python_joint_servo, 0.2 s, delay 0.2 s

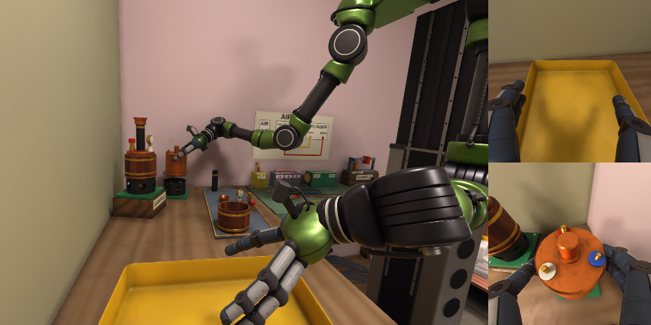R joints 43 23 76 61 -87 39, 655 -534 182, 78 -10 -62, -14 -99 -1, 85, tips 0 -50 145, 12 52 146, -12 52 147. L joints 25 -6 106 61 -85 38, 566 266 149, 81 -12 -58, -16 -99 -3, 126, tips 0 75 145, 12 -74 147, -12 -74 147. Torso joints 738. Base. Camera 640 551 361, -25 -95 -18, -97 25 6
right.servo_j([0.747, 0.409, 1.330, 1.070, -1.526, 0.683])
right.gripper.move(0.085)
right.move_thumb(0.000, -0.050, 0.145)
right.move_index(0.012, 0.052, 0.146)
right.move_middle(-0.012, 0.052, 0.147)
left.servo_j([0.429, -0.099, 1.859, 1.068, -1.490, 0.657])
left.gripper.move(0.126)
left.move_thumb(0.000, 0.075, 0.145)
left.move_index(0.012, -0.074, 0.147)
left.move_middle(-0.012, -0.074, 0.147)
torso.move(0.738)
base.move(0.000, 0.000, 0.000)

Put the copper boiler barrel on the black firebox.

right.servo_j([0.752, 0.454, 1.216, 1.072, -1.509, 0.615])
right.gripper.move(0.070)
right.move_thumb(0.000, -0.026, 0.142)
right.move_index(0.012, 0.031, 0.145)
right.move_middle(-0.012, 0.032, 0.146)
left.servo_j([0.431, -0.100, 1.859, 1.069, -1.491, 0.655])
